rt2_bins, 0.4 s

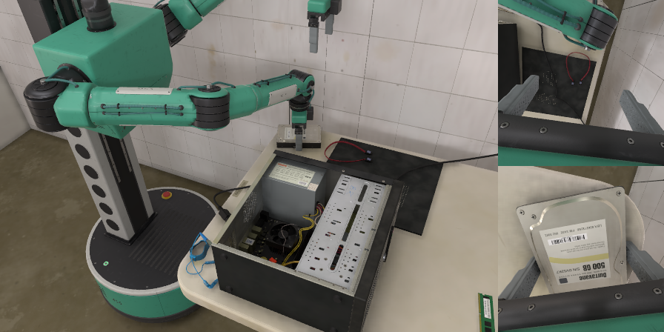R 539 269 12, 0 0 -100, -36 93 0, 110. L 610 247 386, 0 0 -100, 0 100 0, 110. Camera 975 -825 915, -38 65 -66, 89 46 -7

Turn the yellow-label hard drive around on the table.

0 128 128 128 128 128 128 47 128 128 128 128 128 128 0
